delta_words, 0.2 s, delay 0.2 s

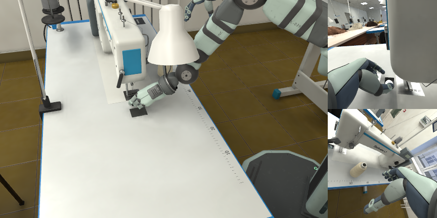R 130 377 899, 0 100 0, -87 0 49, 81, tips 13 -10 103, 18 89 104, 3 90 105, -11 90 102. L -81 572 705, -48 75 45, 69 2 72, 20, tips 14 -17 104, 12 -62 105, 6 -37 57, -8 -34 51. Camera 592, 1 65 76, 100 -2 0

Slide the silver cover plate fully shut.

R right 0 tipaway 0 L right 10 up 6 near 49 tipnear 6 tipleft 6 open 1t500502500i500499500m500501505r500500503
